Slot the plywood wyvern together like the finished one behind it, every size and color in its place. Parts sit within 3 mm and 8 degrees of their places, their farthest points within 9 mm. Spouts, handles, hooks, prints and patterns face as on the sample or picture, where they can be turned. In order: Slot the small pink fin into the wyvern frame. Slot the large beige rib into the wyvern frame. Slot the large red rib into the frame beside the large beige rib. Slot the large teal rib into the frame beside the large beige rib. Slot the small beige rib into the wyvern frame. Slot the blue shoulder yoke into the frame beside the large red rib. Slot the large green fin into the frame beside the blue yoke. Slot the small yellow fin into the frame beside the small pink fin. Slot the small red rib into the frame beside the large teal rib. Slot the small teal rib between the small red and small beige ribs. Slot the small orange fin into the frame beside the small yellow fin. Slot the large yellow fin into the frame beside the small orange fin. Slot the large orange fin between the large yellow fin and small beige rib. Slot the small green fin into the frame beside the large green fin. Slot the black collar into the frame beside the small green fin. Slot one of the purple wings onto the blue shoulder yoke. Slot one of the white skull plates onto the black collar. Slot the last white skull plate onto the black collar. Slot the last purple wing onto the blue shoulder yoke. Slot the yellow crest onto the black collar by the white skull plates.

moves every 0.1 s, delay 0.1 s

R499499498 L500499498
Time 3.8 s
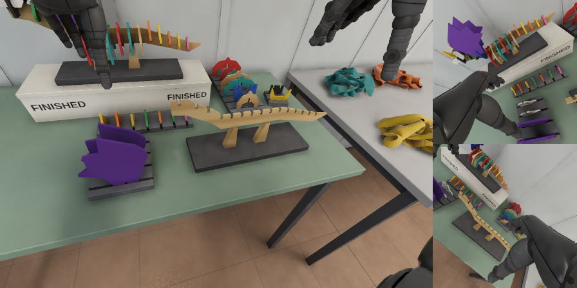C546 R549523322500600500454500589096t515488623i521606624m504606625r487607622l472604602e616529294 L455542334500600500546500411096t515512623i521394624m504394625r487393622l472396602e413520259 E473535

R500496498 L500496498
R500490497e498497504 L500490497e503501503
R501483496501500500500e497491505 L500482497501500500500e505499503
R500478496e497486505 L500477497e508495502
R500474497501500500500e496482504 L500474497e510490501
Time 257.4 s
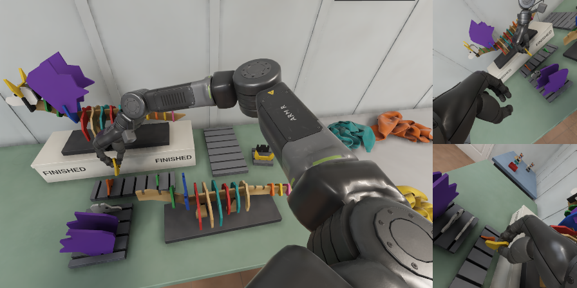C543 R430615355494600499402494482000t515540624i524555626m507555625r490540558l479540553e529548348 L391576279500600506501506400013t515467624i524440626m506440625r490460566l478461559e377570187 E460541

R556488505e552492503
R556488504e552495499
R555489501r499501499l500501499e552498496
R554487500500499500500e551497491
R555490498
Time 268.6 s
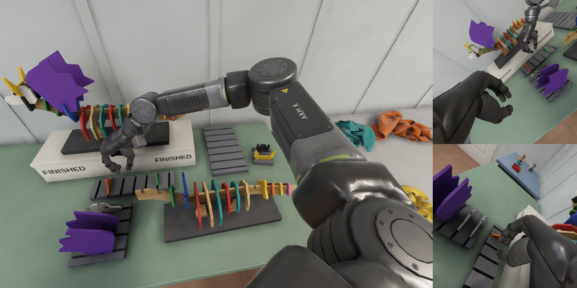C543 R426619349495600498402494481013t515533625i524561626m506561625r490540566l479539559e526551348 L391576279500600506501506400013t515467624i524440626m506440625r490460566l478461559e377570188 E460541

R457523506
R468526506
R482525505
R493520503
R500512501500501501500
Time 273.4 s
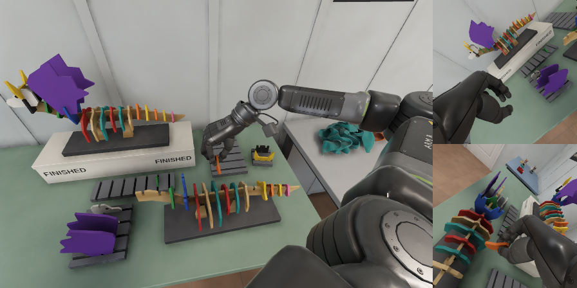C543 R507603346494600500402494480000t514539624i525553626m505555625r490542556l478542551e605556319 L391577280500600506501506400013t515467624i524440626m506440625r490460566l478461559e376571188 E460541

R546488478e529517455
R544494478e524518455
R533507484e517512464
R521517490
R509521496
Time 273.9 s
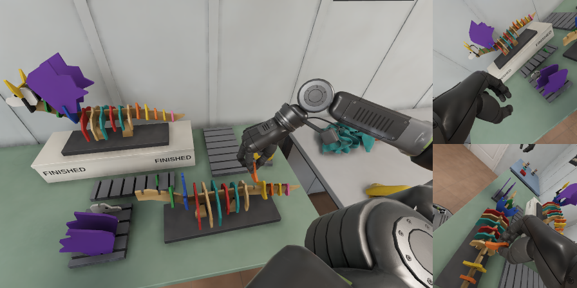C543 R528602336494600500402494480000t515539624i525553626m505555625r490542556l478542551e616564299 L391576280499600506501506400013t515467624i524440626m506440625r490460566l478461559e376570188 E460541

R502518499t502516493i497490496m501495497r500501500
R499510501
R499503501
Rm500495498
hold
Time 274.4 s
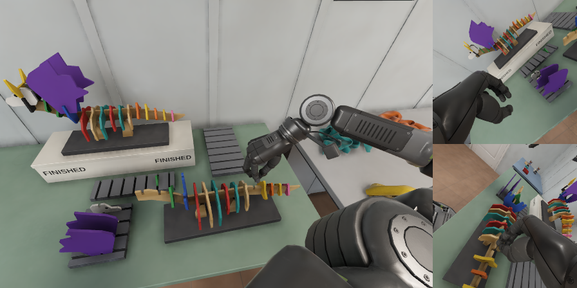C543 R530609335494600499402494480000t515546622i525550625m506551623r490543556l478542551e617563298 L391577280500600506501506400013t515467624i524440626m506440625r490460566l478461559e376570188 E460541

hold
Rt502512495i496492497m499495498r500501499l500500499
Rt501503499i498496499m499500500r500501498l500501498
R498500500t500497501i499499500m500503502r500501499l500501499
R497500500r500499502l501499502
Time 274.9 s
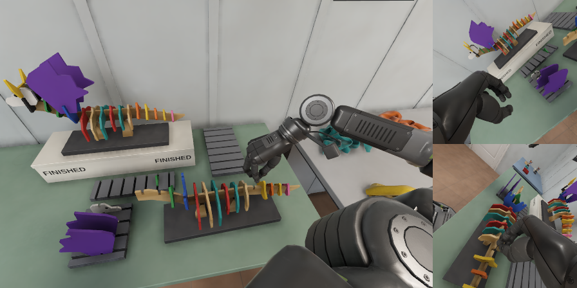C543 R530608336495600499402494480000t515545623i524551626m506551623r490544555l478542550e617563298 L391577280499600506501506400013t515467624i524440626m506440625r490460566l478461559e376570188 E460541

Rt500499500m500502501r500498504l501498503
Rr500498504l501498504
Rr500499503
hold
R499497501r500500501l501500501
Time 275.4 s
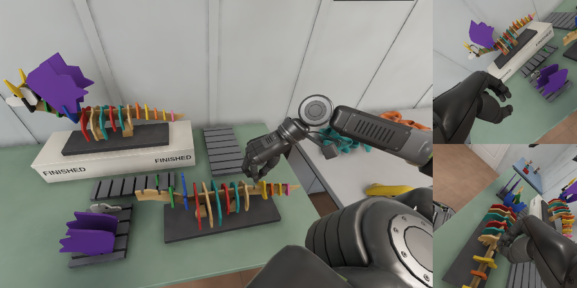C543 R530609336495600499402494480000t514542623i524550626m506553625r490542559l478540554e617563298 L391577280500600506501506400013t515467624i524440626m506440625r490460566l478461559e376570188 E460541

R498492503t501497500i500504500m500502500r500500502l500500502
R496490510t501492501i501510502m501506501r500500503l501498503
R493494522t501491502i501508500m501507501r500501504l501498503
R491502530500499500500t500493501i500507499r500500502l501499503
R491513531r500500502l500500502
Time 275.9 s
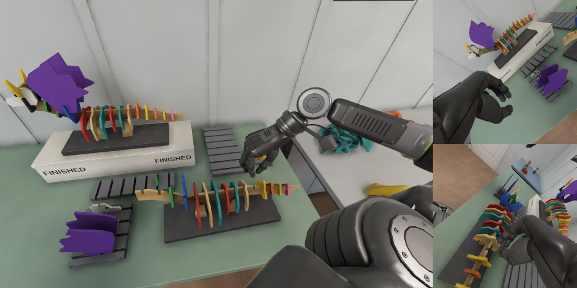C543 R528606342494600499402494480009t515535624i525558626m506559626r490542563l479539557e613561306 L391577280499600506501506400013t515467624i524440626m506440625r490460566l478461559e376570188 E460541

R493520523
R495520512r500499501l500500501
R498515504r500499501
hold
R500501499r500499501
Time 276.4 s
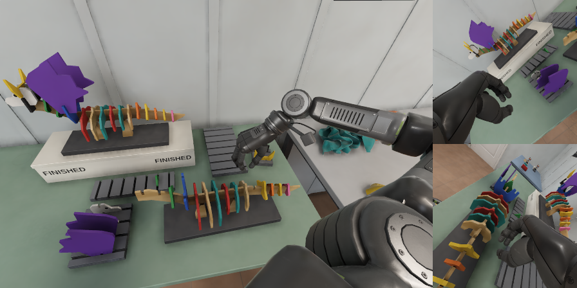C543 R525615350495600499402494479012t515533624i524560625m507561626r490541565l479539559e610559311 L391577280500600506501506400013t515467624i524440626m506440625r490460566l478461559e376570188 E460541

hold
hold
R499492500
R499484501
R497475505
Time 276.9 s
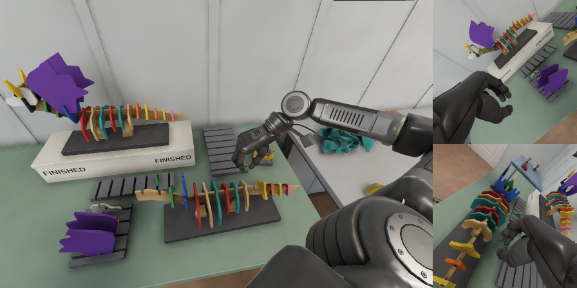C543 R525613350494600499402494479012t515533624i524560625m507561626r490540566l479539559e610559311 L391577280500600506501506400013t515467624i524440626m506440625r490460566l478461559e376570188 E460541

R495472510
R491476520
R488483530
R485492538
R483499544
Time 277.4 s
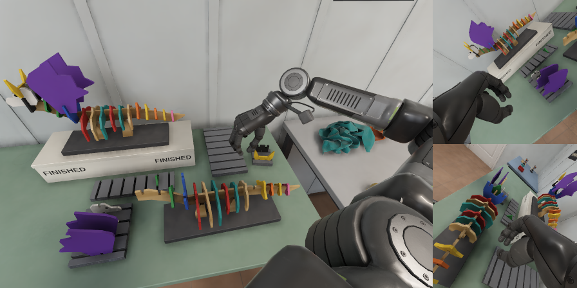C543 R521602360494600499402494479012t515533624i524560625m507561626r490540566l479539559e604556321 L391577280499600506501506400013t515467624i524440626m506440625r490460566l478461559e376570188 E460541

R482507546
R483513543
R487519532e475494522
R492523521e482496516
R497521510
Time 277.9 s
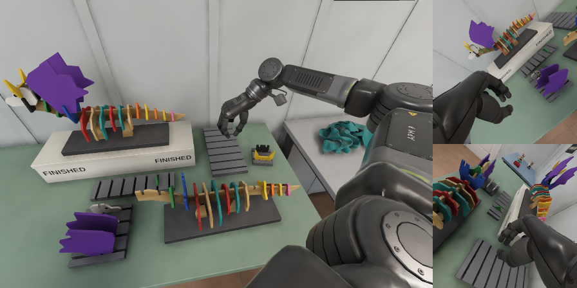C543 R514609381495600499402495479012t515533624i524560625m507561626r490540566l479539559e589553334 L391577280500600506501506400013t515467624i524440626m506440625r490460566l478461559e376570187 E460541

R499517503
R500509499
hold
hold
hold
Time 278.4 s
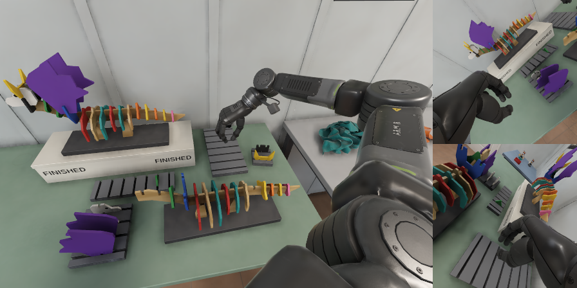C543 R513615383495600499402495479012t515533624i524560625m507561626r490540566l479539559e588553335 L391577280500600506501506400013t515467624i524440626m506440625r490460566l478461559e376570187 E460541

hold
hold
R500498498
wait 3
E503508
E512532
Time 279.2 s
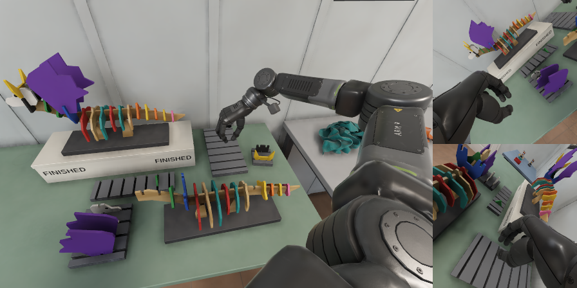C543 R514615383495600499402495480012t515533624i524560625m507561626r490540566l479539559e588553335 L391577280500600506501506400013t515467624i524440626m506440625r490460566l478461559e376570188 E460542

E523563
E533587
E535592
E529575
hold
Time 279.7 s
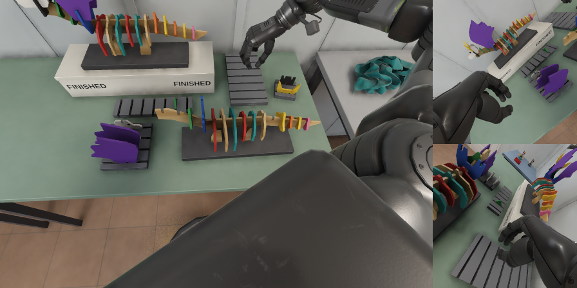C566 R536608385495600500400495494012t515533624i524560625m507561626r490540566l479539559e603546326 L399569301500600506486506401013t515467624i524440626m506440625r490460566l478461559e371563212 E468565

hold
hold
hold
hold
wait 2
R500491499
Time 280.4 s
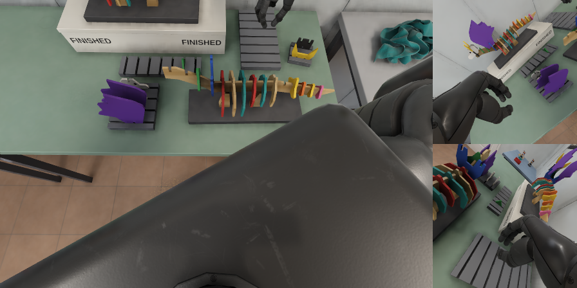C570 R540607385495600500400495497012t515533624i524560625m507561626r490540566l479539559e605545325 L401568305501600506483506402013t515467624i524440626m506440625r490460566l478461559e371562217 E470569

R500483498
R503475494500499500500
R507471489500498500500
R514473482500498500500
R520479474500497500500
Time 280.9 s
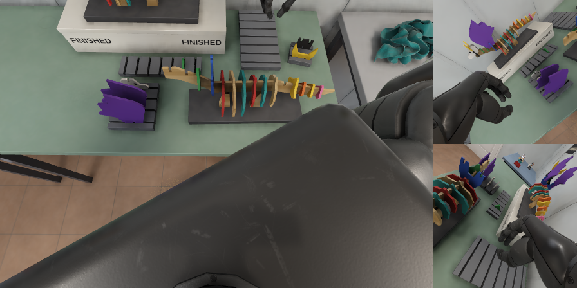C570 R543595381494600500400495495012t515533624i524560625m507561626r490540566l479539559e610544320 L401568305501600506483506402013t515467624i524440626m506440625r490460566l478461559e371562217 E470569

R527488466500497500500
R531494460500496500500
R533498458499496500500e522515460
R533500458499496500500e519519459
R533502458499496500500
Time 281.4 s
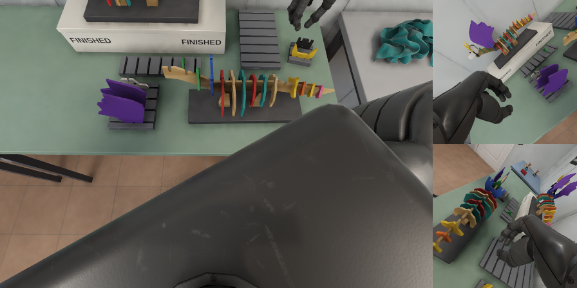C570 R559592361494600500401494488012t515533624i524560625m507561626r490540566l479539559e622551301 L401568305501600506483506402013t515467624i524440626m506440625r490460566l478461559e371562218 E470569

R532502458499496500500
R533502458499496499500
R532501458500496499500
R533501458500496500500e505514456
R533502458499496500500e502514457
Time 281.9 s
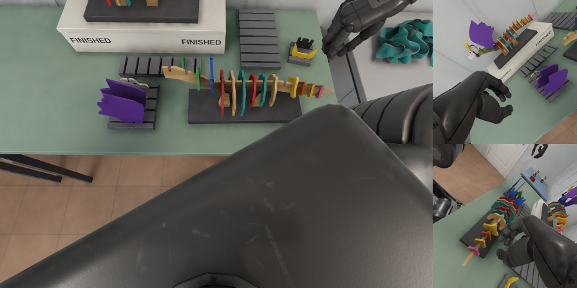C570 R577593339494600500402494481012t515533624i524560625m507561626r490540566l479539559e627559277 L401568305501600506483506402013t515467624i524440626m506440625r490460566l478461559e371562218 E470569

R532502459499496500500e500510458
R532502458499496500500e499501456
R532503459499496500500e499485456
R531505461499496499500e498470458 Le500498500
R526511466499496499500e497471465
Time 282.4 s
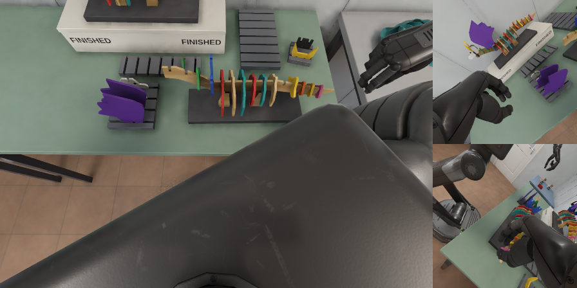C570 R595596318494600499403494475012t515533624i524560625m507561626r490540566l479539559e627556253 L401568305500600506483506402013t515467624i524440626m506440625r490460566l478461559e370562218 E470569

R520516474499497500500e496480474
R512518485500498500500e497484486
R505516494e499490495
R501509499499499500500
hold
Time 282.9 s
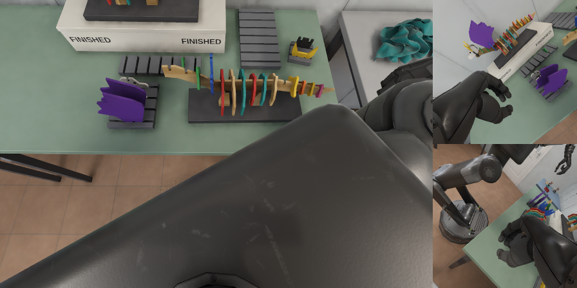C570 R601604310494600499404494472012t515533624i524560625m507561626r490540566l479539559e626549247 L401568306501600506483506402013t515467624i524440626m506440625r490460566l478461559e370562218 E470569

hold
R499499500
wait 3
R498500502
hold
hold
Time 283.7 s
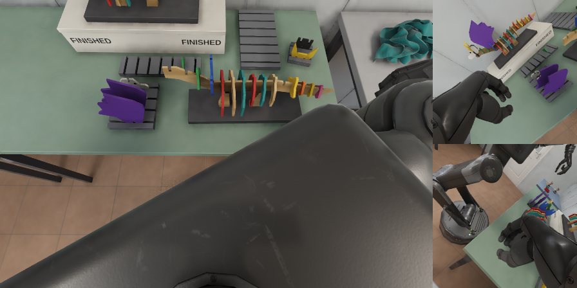C570 R601604310494600498404494471012t515533624i524560625m507561626r490540566l479539559e626549247 L401568306500600506483506402013t515467624i524440626m506440625r490460566l478461559e370562218 E470569

hold
L498493499500499500500
L495488495500497500500
L489490486500495500500
L482499476500494500500
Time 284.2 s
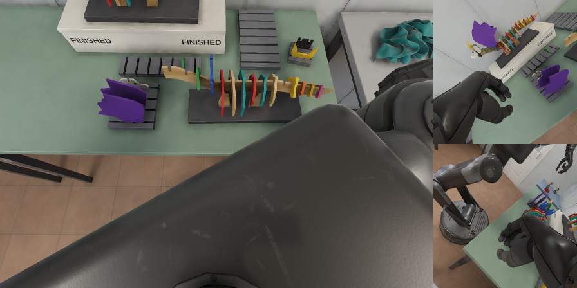C570 R601604310494600498404494471012t515533624i524560625m507561626r490540566l479539559e626549247 L399565303500600506487506401013t515467624i524440626m506440625r490460566l478461559e370560215 E470569

L476511467500493500500
L473521462500491500500
L472526460500490500500
R499499501 L472527460499490499500
L472527461499491499500
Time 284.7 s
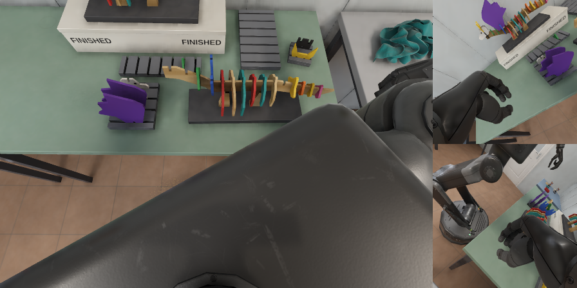C570 R601604310494600498404494471012t515533624i524560625m507561626r490540566l479539559e626549247 L386575283499600506503506400013t515467624i524440626m506440625r490460566l478461559e374553184 E470569

L473527461500491500500
L473527461500490500500
L472527461500490500500e532453461
L472526462500490500500e528466473
L472526461500490500500e525474480
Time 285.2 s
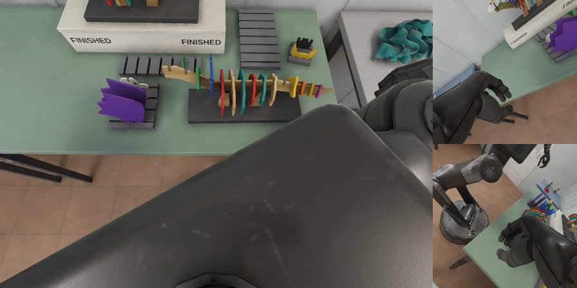C570 R601604311494600498404494471012t515533624i524560625m507561626r490540566l479539559e626549248 L373589262499600506520506402013t515467624i524440626m506440625r490460566l478461559e389528161 E470569

L472527460500490500500
L473528461500490500500
L473528462499491500500
L473529462499491500500
L475532465500490500500
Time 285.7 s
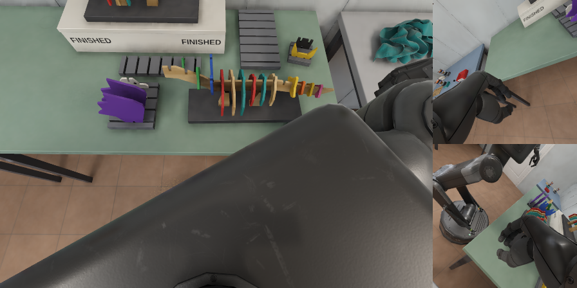C570 R601604311494600498404494471012t515533624i524560625m507561626r490540566l479539559e626549248 L359604241498600505537506407013t515467624i524440626m506440625r490460566l478461559e397522155 E470569

L479535470500491501500
L485537479499492501500
L490537486499492500500e488506510
L495531494
L498524499500498500500
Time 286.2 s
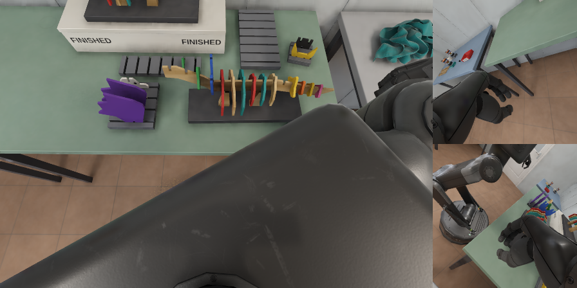C570 R601604311494600498404494471012t515533624i524560625m507561626r490540566l479539559e626549248 L352623230497600505550506413013t515467624i524440626m506440625r490460566l478461559e393525157 E470569

L499513501
L499504501
hold
hold
hold
hold
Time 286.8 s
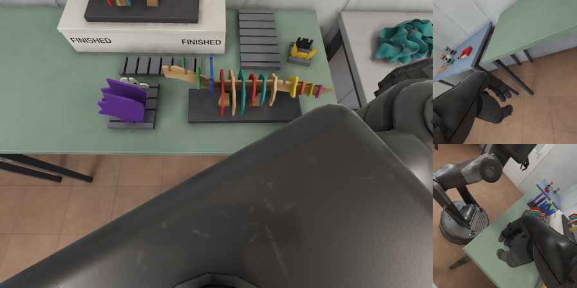C570 R601604311494600498404494471012t515533624i524560625m507561626r490540566l479539559e626549248 L352627230497600505550506414013t515467624i524440626m506440625r490460566l478461559e392529156 E470569

L499500502
hold
L499500501
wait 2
L501497501500503500500
L500494501499505500500
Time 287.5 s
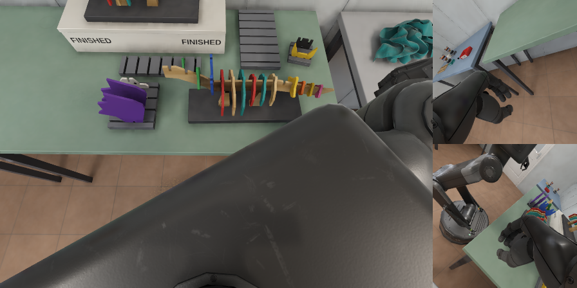C570 R601604311494600498404494471012t515533624i524560625m507561626r490540566l479539559e626549248 L351627231497600505550506413013t515467624i524440626m506440625r490460566l478461559e392527158 E470569

L498492500499506501500
L501490502500508500500
L506487503501513499500
L510486504501517499500
L512486505500518500500
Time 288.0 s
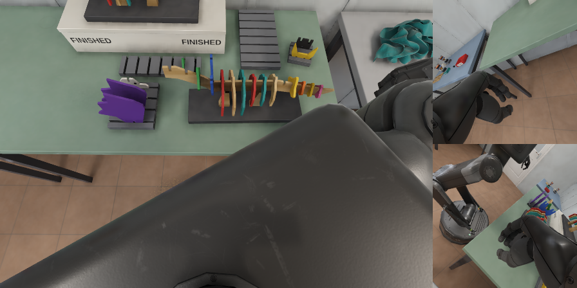C570 R601604311494600498404494471012t515533624i524560625m507561626r490540566l479539559e626549248 L353621231498600505535506406013t515467624i524440626m506440625r490460566l478461559e396532152 E470569

L514487506500519500500
L516489507500518500500
L516492506500518500500
L516493505500518500500
L517494506500518500500
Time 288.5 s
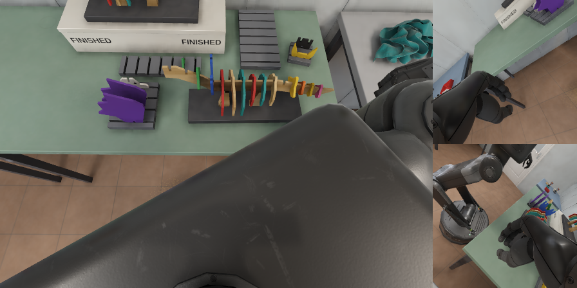C570 R601604311494600498404494471012t515533624i524560625m507561626r490540566l479539559e626549248 L361616233499600506502506400013t515467624i524440626m506440625r490460566l478461559e398537149 E470569

L517495506500517499500
L517497506499517499500
L517499506499517500500
L515501506500517500500
L512505505500515500500
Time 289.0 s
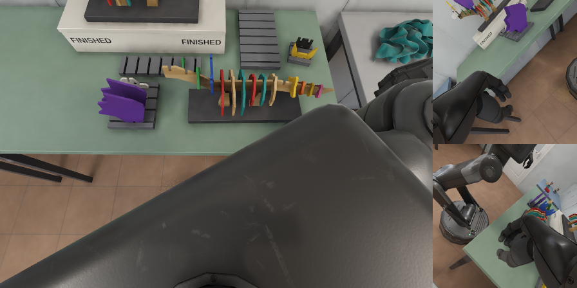C570 R601604311494600498404494471012t515533624i524560625m507561626r490540566l479539559e626549248 L370614236501600505471505404013t515467624i524440626m506440625r490460566l478461559e395539151 E470569

L507507503500511500500
L503505501500506499500
hold
hold
hold
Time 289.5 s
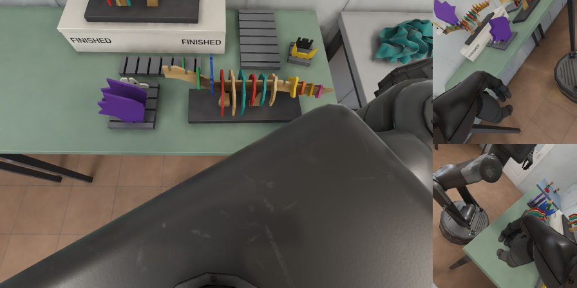C570 R601604311494600498404494471012t515533624i524560625m507561626r490540566l479539559e626549248 L373617237502600506458506409013t515467624i524440626m506440625r490460566l478461559e394540153 E470569

E498495
E490474
E479443
E470416
E466407
E471420
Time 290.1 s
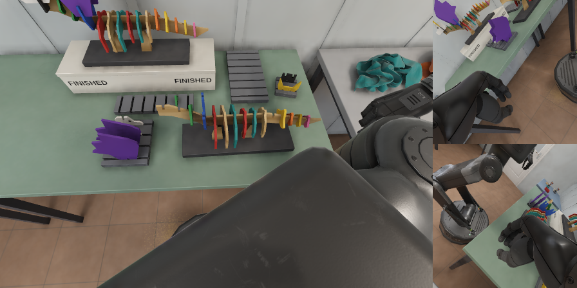C556 R594608315494600498407494463012t515533624i524560625m507561626r490540566l479539559e625553255 L374621221502600506467506406013t515467624i524440626m506440625r490460566l478461559e402544139 E465554

E482449
L499500501
hold
hold
hold
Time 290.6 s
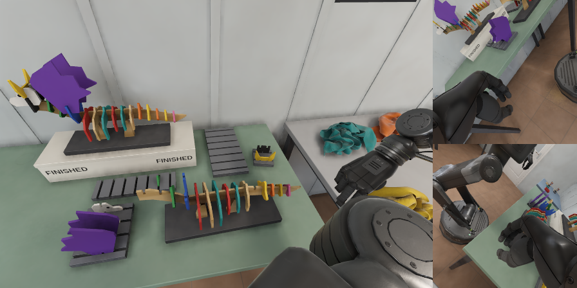C542 R587612320495600497411494455012t515533624i524560625m507561626r490540566l479539559e623557262 L375625208501600506474506404013t515467624i524440626m506440625r490460566l478461559e409549129 E460541

hold
hold
R499492502500501500500
R496485504499503500500
R486482513497508499500
R474483524495512499500
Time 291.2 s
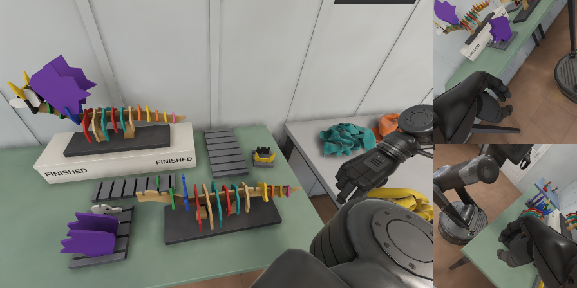C542 R585608322495600496408494460012t515533624i524560625m507561626r490540566l479539559e623556264 L375625208501600506474506404013t515467624i524440626m506440625r490460566l478461559e409549129 E460541

R466486533493515500500
R463490536493517500500
R461492537493517499500
R460493537493517499500
R460493537493518500500
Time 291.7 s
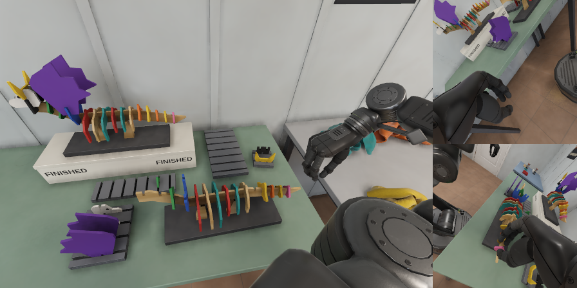C542 R565602339494599484401492489012t515533624i524560625m507561626r490540566l479539559e621553283 L375625208501600506474506404013t515467624i524440626m506440625r490460566l478461559e409549129 E460541

R460493537493518500500
R460492538493518500500e489501537
R460492538494517500500e487504537
R461493537494517499500
R461492537494518499500
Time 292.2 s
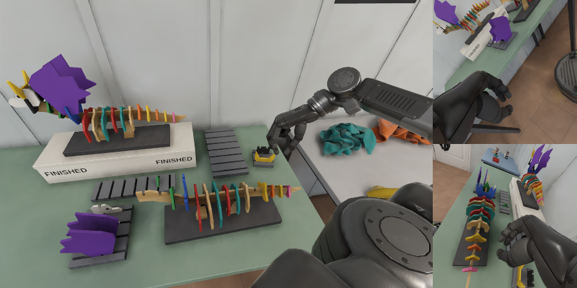C542 R544598358488596474403493522012t515533624i524560625m507561626r490540566l479539559e615553303 L375625208501600506474506404013t515467624i524440626m506440625r490460566l478461559e410549128 E460541

R461493537493518500500
R461493537493517500500
R461493537493517499500
R461493537494517499500
R461493537494518499500
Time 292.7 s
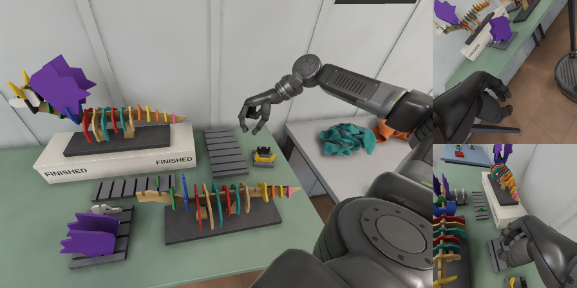C542 R523594376479592467414499551012t515533624i524560625m507561626r490540566l479539559e603554322 L375625208501600506474506404013t515467624i524440626m506440625r490460566l478461559e410549128 E460541

R461493536493518499500
R461493537493518500500
R461493537493517500500
R461493537493517499500e462499527
R461493537494518499500e460496525
